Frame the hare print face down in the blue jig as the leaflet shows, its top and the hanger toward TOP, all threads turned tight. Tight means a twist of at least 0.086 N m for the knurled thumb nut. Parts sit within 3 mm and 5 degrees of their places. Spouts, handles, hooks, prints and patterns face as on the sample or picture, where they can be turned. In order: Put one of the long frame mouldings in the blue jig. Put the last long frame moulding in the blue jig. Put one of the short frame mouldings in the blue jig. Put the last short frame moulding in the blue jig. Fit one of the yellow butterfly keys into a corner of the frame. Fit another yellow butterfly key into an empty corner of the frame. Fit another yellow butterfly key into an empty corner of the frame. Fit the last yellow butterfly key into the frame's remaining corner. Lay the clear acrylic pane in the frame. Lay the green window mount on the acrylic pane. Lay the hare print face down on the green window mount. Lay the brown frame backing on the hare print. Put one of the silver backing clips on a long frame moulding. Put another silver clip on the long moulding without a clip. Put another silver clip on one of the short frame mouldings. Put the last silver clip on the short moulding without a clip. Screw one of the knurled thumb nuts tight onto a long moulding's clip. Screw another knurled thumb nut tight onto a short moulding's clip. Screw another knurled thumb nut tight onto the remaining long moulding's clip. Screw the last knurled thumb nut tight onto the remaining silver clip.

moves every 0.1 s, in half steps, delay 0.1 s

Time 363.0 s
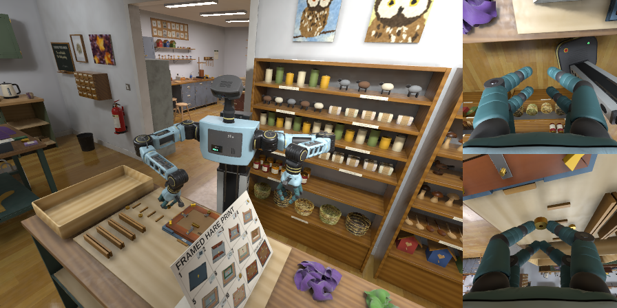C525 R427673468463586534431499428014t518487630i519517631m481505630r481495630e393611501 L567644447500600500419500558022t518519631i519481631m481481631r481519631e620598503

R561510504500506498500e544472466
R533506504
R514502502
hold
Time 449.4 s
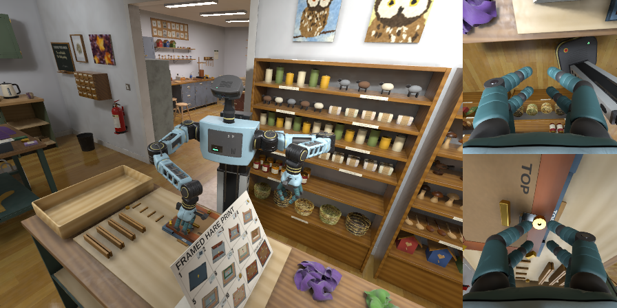C525 R452681434480598505476500403022t519481631i519519631m481519631r481481631e413615489 L567645448500600500419500558022t518519631i519481631m481481631r481519631e620598503

hold
R498500502
hold
hold
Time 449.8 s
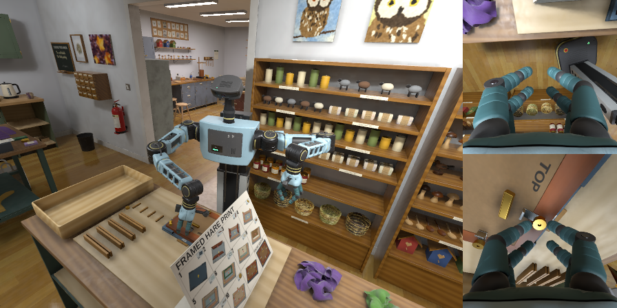C525 R452681433479598501497500400022t519481631i519519631m481519631r481481631e412614489 L567645448500600500419500558022t518519631i519481631m481481631r481519631e620598503

R500502502t500505500i500496500m500496500r500504500
R500502502500504500500
R499502506500524500500i500496500m500496500r500504500
R499500510500552500500t500504498i500494498m500495498r500505498
R502502514500588500500t500508496i500487494m500488495r500512495
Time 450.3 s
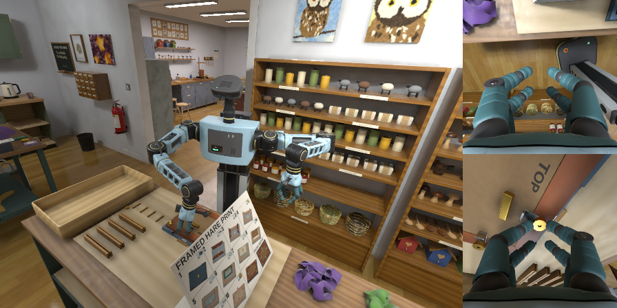C525 R452682434479598501494500400017t519484632i519517631m481515631r481484631e413614489 L567644448500600500419500558022t518519631i519481631m481481631r481519631e620598503

R504502516500616500500t500510496i500484493m500486494r500513494
R506500517498632500500t500509497i500485494m500490496r500509496
R510500517498638500500t500509497r500505498
R514500514500640500500m500496498r500504498
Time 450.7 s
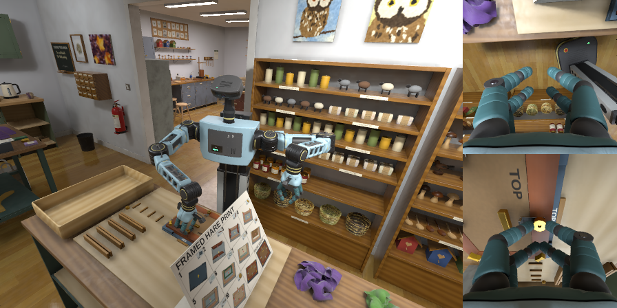C525 R453682436483598512441500419014t519485630i519515630m481506627r481493627e415616488 L567645447500600500419500558022t518519631i519481631m481481631r481519631e620598503

R516500512500642500500i500486494
R517500508500642500500
R519500504500642500500
R518500500500642500500t500508497i500487495m500497499r500503499
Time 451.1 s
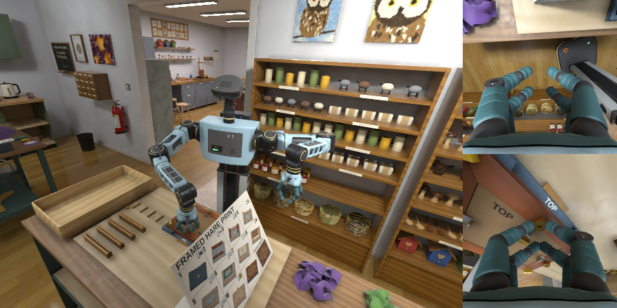C525 R456682438497598520401500486014t518485630i519515630m481506627r481493627e414619489 L567645448500600500419500558022t518519631i519481631m481481631r481519631e620598503

R518500498500640500500
R513500494500622500500
R509498495500598500500
R504498497500562498500
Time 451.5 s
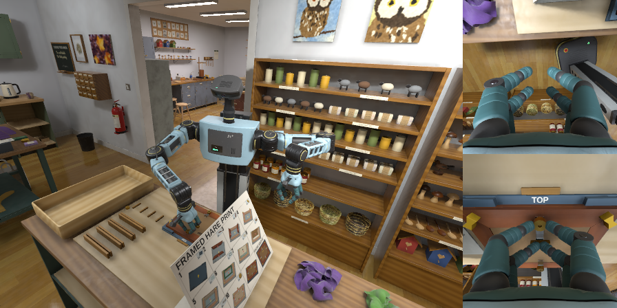C525 R459682437512598517420500559014t518485630i519516630m481506627r481493627e410621492 L567645448500600500419500558022t518519631i519481631m481481631r481519631e620598503

hold
hold
hold
R498500502500500500500
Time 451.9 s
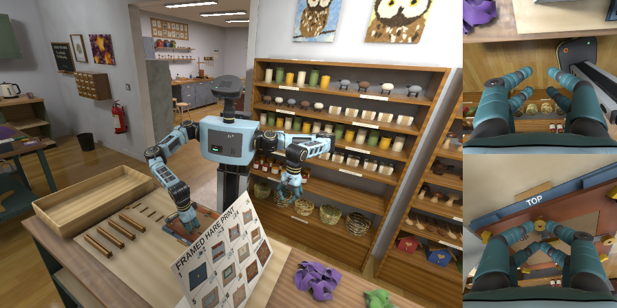C525 R460682436516598513439500579014t518485630i519516630m481506627r481493627e408622493 L567645447500600500418500558022t518519631i519481631m481481631r481519631e620598503

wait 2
R500500502500514500500t500513494i500478489m500489493r500511494
R502500500500530500500t500521490i500467481m500479486r500522487
R504500497500550500500i500467480m500478486r500522486
R503498495500564500500t500523489i500465479m500477485r500524485
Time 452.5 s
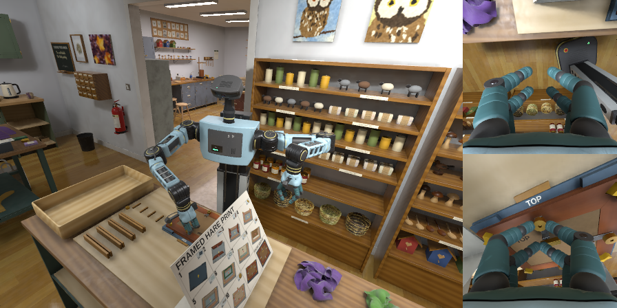C525 R460682436517598512443500582013t518486630i519515630m481505627r481494627e408622493 L567645447500600500419500558022t518519631i519481631m481481631r481519631e620598503

R503498494500572500500r500523485
R501498494500576500500
R501498494500578500500
R499498492500578500500
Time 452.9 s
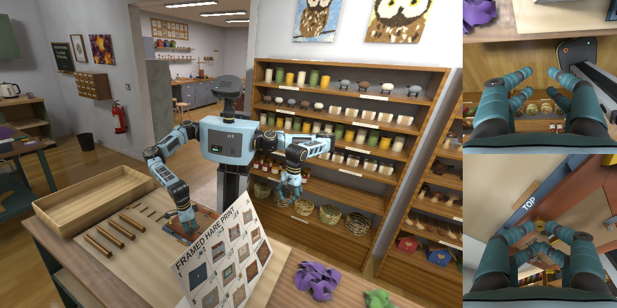C525 R460682434520598505478500598013t518486630i519515630m481505627r481495627e406623495 L567645447500600500419500558022t518519631i519481631m481481631r481519631e620598503

R499498492500578500500
R497498492500578498500t500522489m500478486r500522486
R497498492500578498500
R495498493500578500500
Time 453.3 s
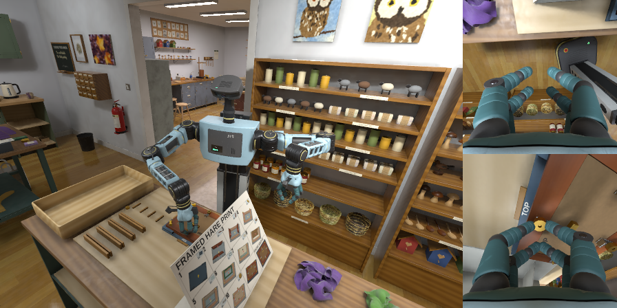C525 R460682432520598496522499598013t518486630i519515630m481505627r481495627e404624496 L567645448500600500419500558022t518519631i519481631m481481631r481519631e620598503

R495500493500578500500
R493498495500576500500e499514506
R494498497498568500500
R494498497500556500500
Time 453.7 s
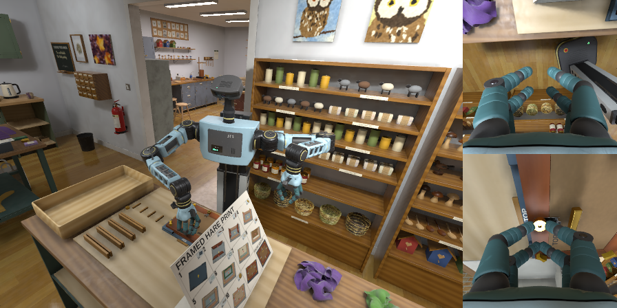C525 R460682431516598488561499579013t518486630i519515630m481505627r481495627e403625497 L567644448500600500419500558022t518519631i519481631m481481631r481519631e620598503

R496498499500536500500
hold
hold
hold
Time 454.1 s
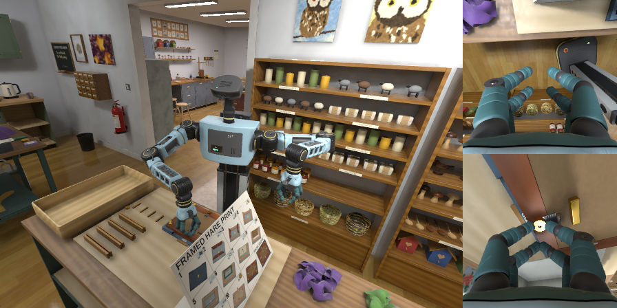C525 R459682430513598484579500561013t518486630i519515630m481505627r481495627e403626498 L567644448500600500419500558022t518519631i519481631m481481631r481519631e620598503

Ri499466480
Ri499466480
Rt501511496i499481492m500488494r500512494
Rt500499500i500499500m500501500r500501500
Rt500498500i500502500m500502500r500498500
Rt500496500i500504500m500504500r500496500
Rt500495500i500505500m500508501r500491501
Rt501494500i500506500m500510502r500489502
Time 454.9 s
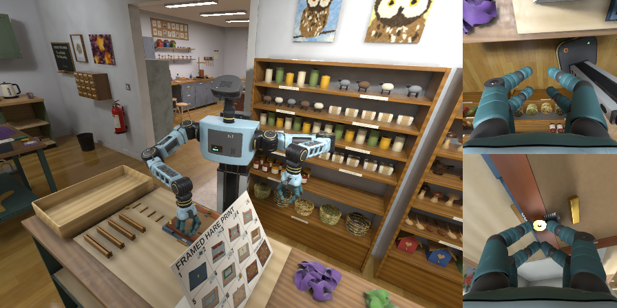C525 R459682430513598484579500561019t518483630i519517631m481508627r481492627e403626498 L567645448500600500418500558022t518519631i519481631m481481631r481519631e620598503

Rt501497500m500510503r500490503
Rm500508503r500492503
Rt500500501i500505501r500495502
Ri500506501m500503501
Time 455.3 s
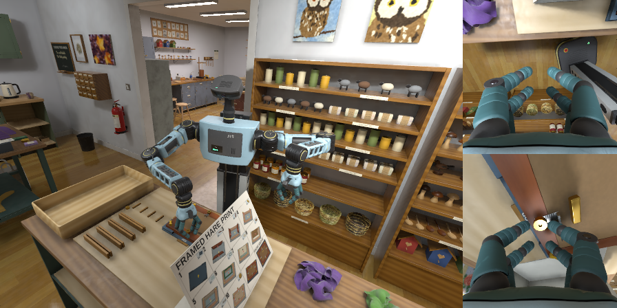C525 R459682430513598484579500561026t519478630i519520630m481518630r481482630e403626498 L567645447500600500419500558022t518519631i519481631m481481631r481519631e620598503

Rm500502500r500498500
Ri500507502
R501498504m500501500r500499500
Ri500507502
R501492504i500507501
R501482504i500508501
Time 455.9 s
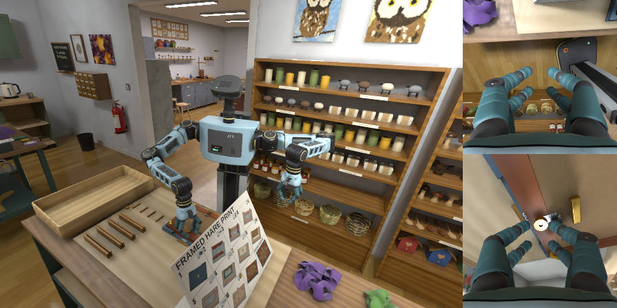C525 R459682430513598484579500561027t518478631i519521631m481522631r481478631e403626498 L567645447500600500419500558022t518519631i519481631m481481631r481519631e620598503

R489472512498498500500
R468468520498496500500
R438470537500494500500i500504501
R408476551500490500500i500497500
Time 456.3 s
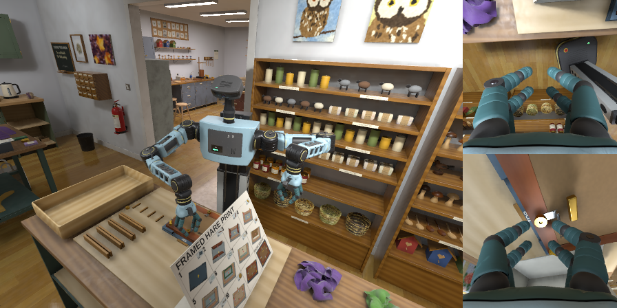C525 R458678431513598484579500562033t518478631i519527631m481522631r481478631e401625499 L567645447500600500418500558022t518519631i519481631m481481631r481519631e620598503

R387484562500488500500i500495499
R378490567500486500500i500494499
R374494570502486500500
R374496572502486500500i500498500
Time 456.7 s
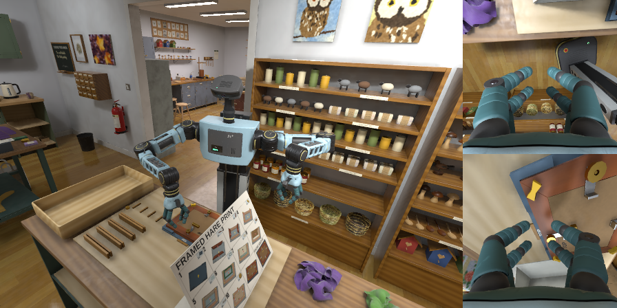C525 R444675438514598484576500565031t518478631i519525631m481522631r481478631e388623510 L567645448500600500419500558022t518519631i519481631m481481631r481519631e620598503

R374498572502486500500
R374500570500486500500
R372502570500484500500
R372504570502484502500
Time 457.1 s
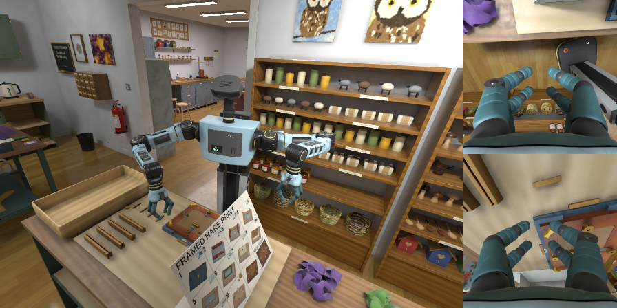C525 R421675451515598485569500572028t518478631i519522631m481522631r481478631e377620527 L567644448500600500418500558022t518519631i519481631m481481631r481519631e620598503

R374504570502486502500
R376506571502486502500
R376508571500486500500
R376508569500486500500
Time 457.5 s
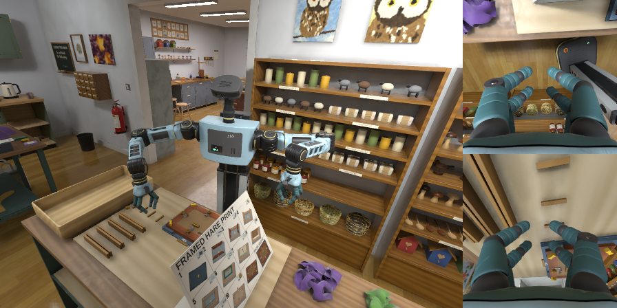C525 R401675462516598487563500578028t518478631i519522631m481522631r481478631e372616543 L567644448500600500418500558022t518519631i519481631m481481631r481519631e620598503

R380510567500486500500
R388512564500486502500
R404512553500488502500
R427508542
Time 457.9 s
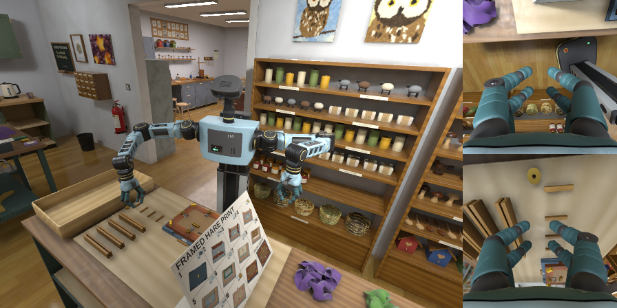C525 R381677473518598488556500583028t518478631i519522631m481522631r481478631e371611555 L567644448500600500419500558022t518519631i519481631m481481631r481519631e620598503

R453504529
hold
hold
R500500502500498500500
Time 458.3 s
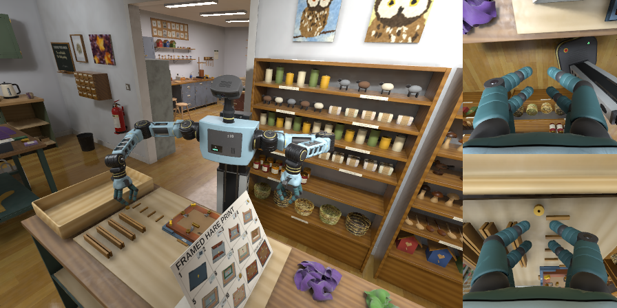C525 R371678478518598489554500584028t518478631i519522631m481522631r481478631e372609559 L567644448500600500418500558022t518519631i519481631m481481631r481519631e620598502

hold
hold
hold
hold
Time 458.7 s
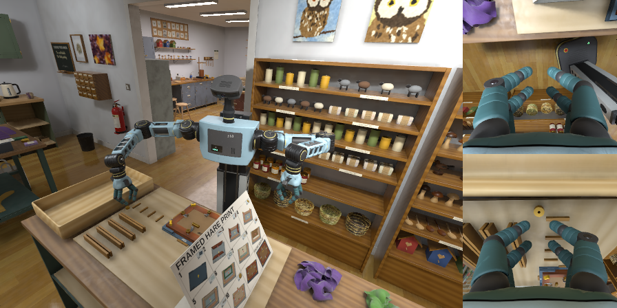C525 R371679478518598489553500585028t518478631i519522631m481522631r481478631e372610559 L567644448500600500419500558022t518519631i519481631m481481631r481519631e620598502

hold
hold
R502498500
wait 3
R502512502
R500526502
R500544502500500502500
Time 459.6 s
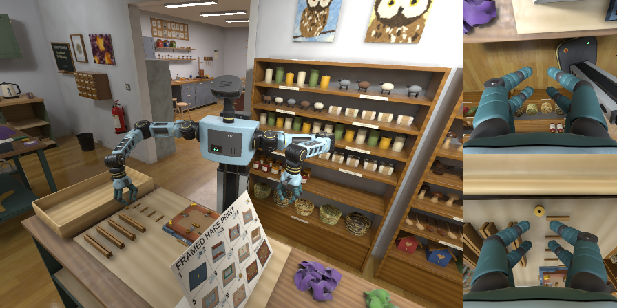C525 R371679478518598489553500585028t518478631i519522631m481522631r481478631e372610559 L567644448500600500419500558022t518519631i519481631m481481631r481519631e620598502

R500554502
R500552502
R502540502
R500524502
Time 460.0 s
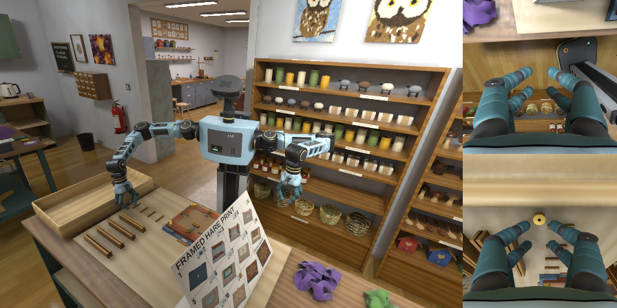C525 R371687478517598489553500585028t518478631i519522631m481522631r481478631e372612557 L567644448500600500419500558022t518519631i519481631m481481631r481519631e620598502

hold
hold
hold
Rt500506500i500495500m500496500r500504500
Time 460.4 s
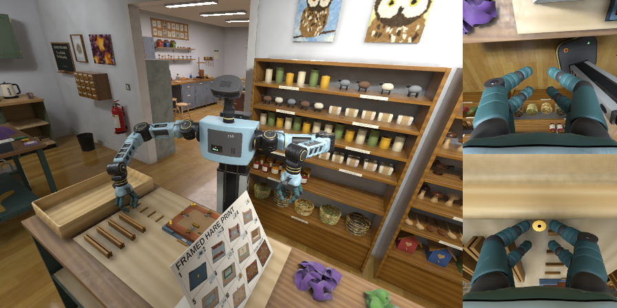C525 R371690478517598489553500585028t518478631i519522631m481522631r481478631e372613557 L567644448500600500419500558022t518519631i519481631m481481631r481519631e620598502

hold
Ri500495500m500496500r500504500
Rt500506499i500495500m500496500r500504500
Rt500506499i500495500m500496500r500504500
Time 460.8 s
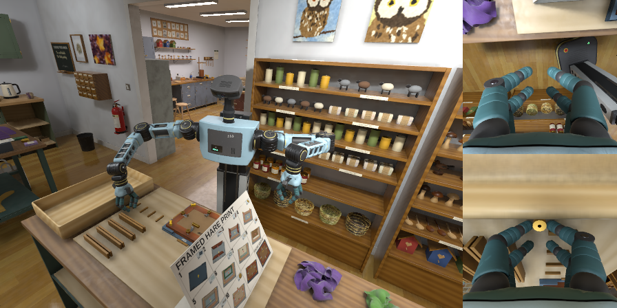C525 R371690478517598489553500585019t518482632i519517631m481518631r481482631e372613557 L567644448500600500419500558022t518519631i519481631m481481631r481519631e620598502

Rt500501500i500499500m500496500r500504500
Rm500496500r500504500
Rm500496500r500504500
Rm500496500r500504500
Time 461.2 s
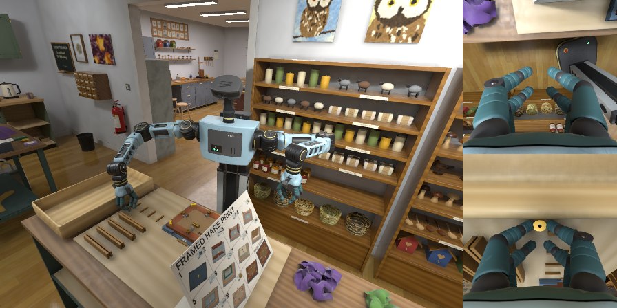C525 R371690478517598489553500585017t518484632i519517631m481513631r481487631e372613557 L567644448500600500419500558022t518519631i519481631m481481631r481519631e620598502

Rm500496500r500504500
Rm500496500r500504500
Rm500496500r500504500
Rm500496500r500504500
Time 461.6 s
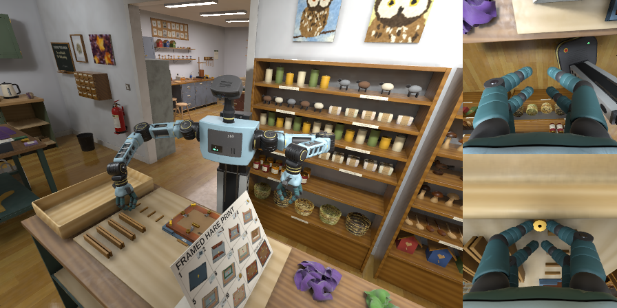C525 R371690478517598489553500585017t518484631i519517631m481509631r481491631e372613557 L567644448500600500419500558022t518519631i519481631m481481631r481519631e620598502

Rt500501499
Rt500507498i500490497m500493497r500507497
Rt500513495i500482493m500485492r500515492
R500498500t500516493i500476489m500480488r500520488
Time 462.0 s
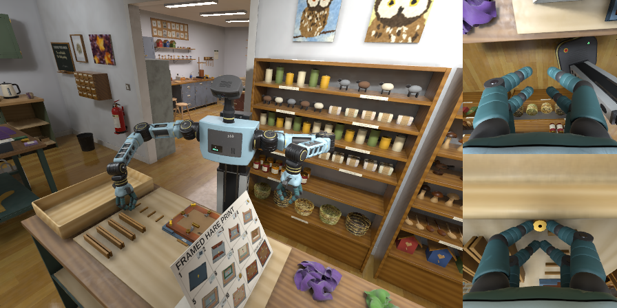C525 R371690478517598489553500585015t518485631i519516631m481506631r481494631e372613557 L567644448500600500419500558022t518519631i519481631m481481631r481519631e620598502

R502484500500498500500t500514494
R506470497500492500500t500514494i500475488m500481489r500519489
R524462487500472500500
R543462476500448500500e498500468
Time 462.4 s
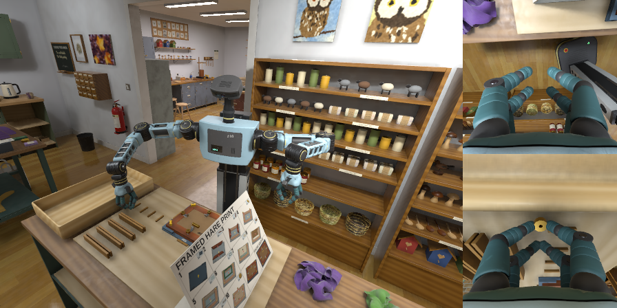C525 R371687478517598490551500586014t518486630i519516631m481505630r481495630e372612557 L567644448500600500419500558022t518519631i519481631m481481631r481519631e620598502

R560468466500428500500e500508454
R565472461500418500500
R569476460500414500500
R571478460500412500500
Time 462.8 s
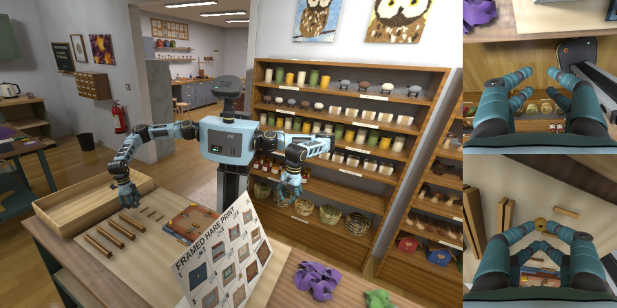C525 R381682472520598497515500599014t518486630i519516631m481505630r481495630e372613551 L567644448500600500419500558022t518519631i519481631m481481631r481519631e620598502

R572480462500412498500
R572480464500414498500
R574480464500414500500
R574482464498414500500
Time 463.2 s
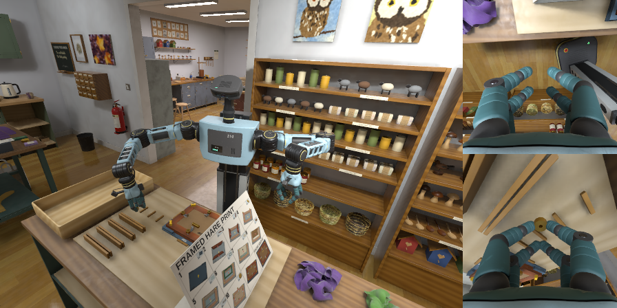C525 R392679466519598507465500594014t518486630i519516631m481505630r481495630e373616539 L567644448500600500419500558022t518519631i519481631m481481631r481519631e620598502

R576484463500414500500
R574484464500414500500
R576486465500414500500
R576486467498414500500
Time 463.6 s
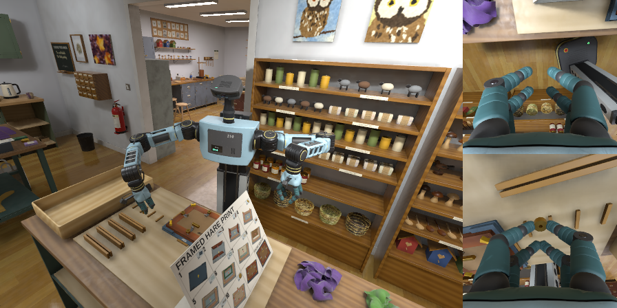C525 R404676460513598516425500566014t518486630i519516631m481505630r481495630e377618527 L567644448500600500419500558022t518519631i519481631m481481631r481519631e620598503

R577488469498414498500
R577488469500414498500
R577488469500414500500
R579490471500414500500
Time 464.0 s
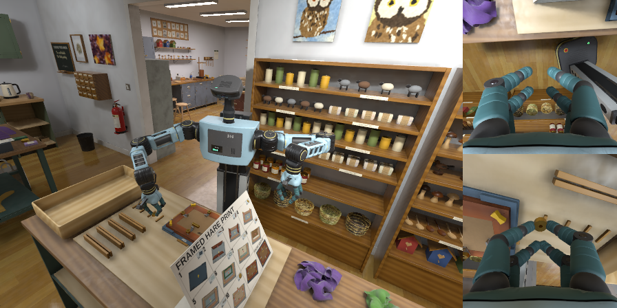C525 R416674455505598520403500523014t518486630i519516631m481505630r481495630e383619516 L567644448500600500419500558022t518519631i519481631m481481631r481519631e620598503

R579490471498414500500
R579492473498414500500
R577494473498414500500
R577494473500414500500
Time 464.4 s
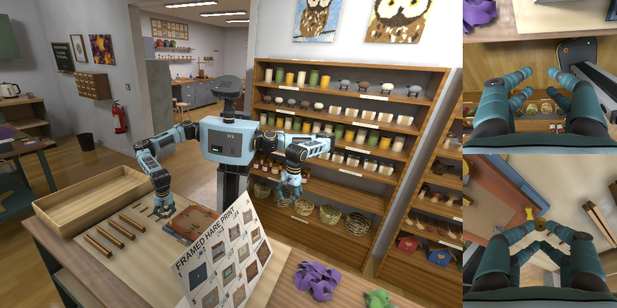C525 R429673449494598520403500474014t518486630i519516631m481505630r481495630e391619505 L567645448500600500419500558022t518519631i519481631m481481631r481519631e620598503

R577496475500414500500
R577496475500414500500t500513495
R578498477500414498500
R578498477498414498500
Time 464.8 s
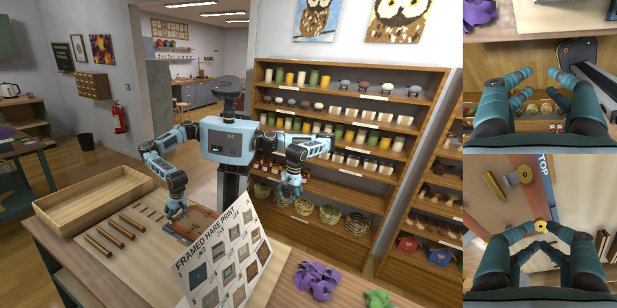C525 R442673445486598515427500431014t518486630i519516631m481505630r481495630e400617497 L567645447500600500419500558022t518519631i519481631m481481631r481519631e620598503

R578498479498414498500
R578500479498412500500
R578502479500412500500
R578502479500414500500
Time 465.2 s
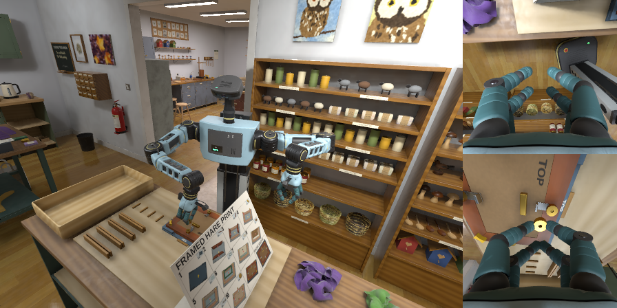C525 R455673440480598506469500405014t518486631i519516631m481505630r481495630e409616491 L567645448500600500419500558022t518519631i519481631m481481631r481519631e620598503

R578504479500414500500
R578506481500414500500
R578508481498414498500
R576508482498414498500
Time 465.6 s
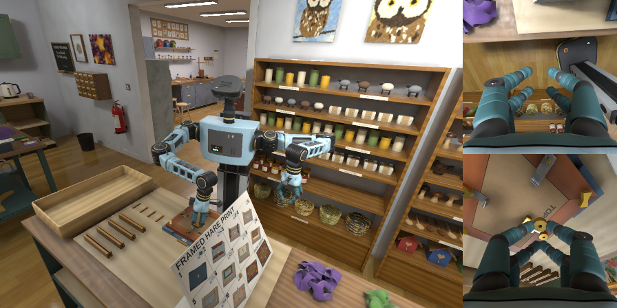C525 R468674436479598497517501402014t518486631i519516631m481505630r481495630e419614487 L567645448500600500419500558022t518519631i519481631m481481631r481519631e620598503

R574508480498416498500
R568510481500420500500
R556510484500434500500
R541508488500450500500
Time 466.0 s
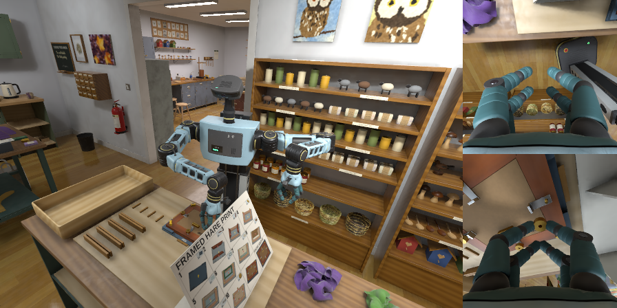C525 R480675432483598488560500420014t518486631i519516631m481505630r481495630e427614484 L567645448500600500419500558022t518519631i519481631m481481631r481519631e620598503

R524506495498470498500
hold
hold
hold
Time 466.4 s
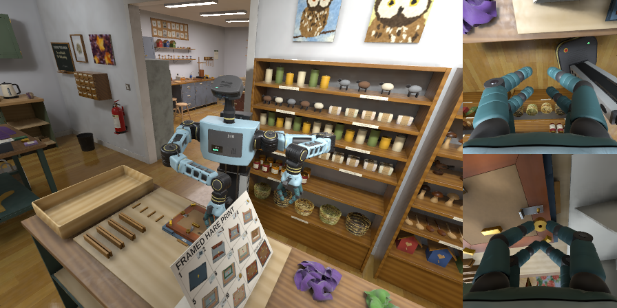C525 R485677431486598485573500432014t518486631i519516631m481505630r481495630e430614484 L567645448500600500419500558022t518519631i519481631m481481631r481519631e620598502

R498498502500500500500
hold
hold
R501504510
R504508514
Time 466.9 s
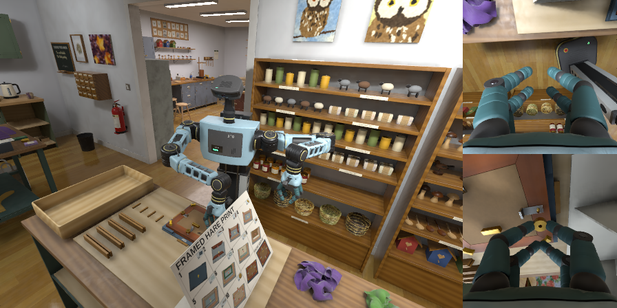C525 R485677431486598485574500432014t518486631i519516631m481505630r481495630e430614484 L567645448500600500419500558022t518519631i519481631m481481631r481519631e620598503

R506514517
R506514515
R504514512
R501512506
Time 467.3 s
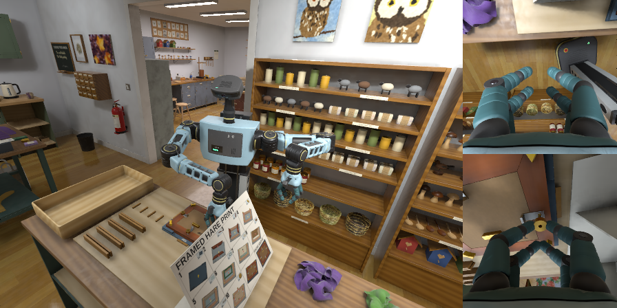C525 R485678433486598485573500432014t518486631i519516631m481505630r481495630e430615484 L567645448500600500419500558022t518519631i519481631m481481631r481519631e620598503

R499512504
R498512502500504500500
R497508505500526500500
R495504507502554500500i500475487
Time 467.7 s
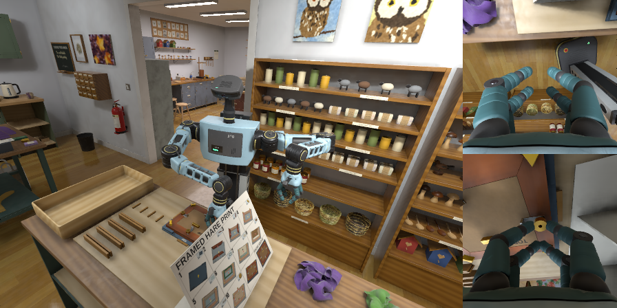C525 R486681433486598485573500432014t518486631i519516631m481505630r481495630e430616484 L567645448500600500419500558022t518519631i519481631m481481631r481519631e620598503

R492500513502594500500
R492500517500624500500
R493498521500644502500
R497498523500652502500
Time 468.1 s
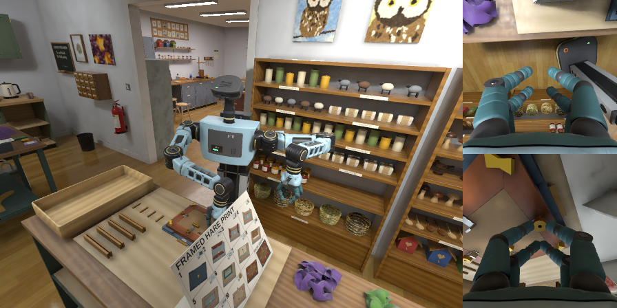C525 R485681435481598493538501408013t518485631i519515631m481505630r481495630e434617484 L567645448500600500419500558022t518519631i519481631m481481631r481519631e620598503

R501500524500654500500e527526504
R505500524500654500500
R509500521500654500500
R513498518500654500500
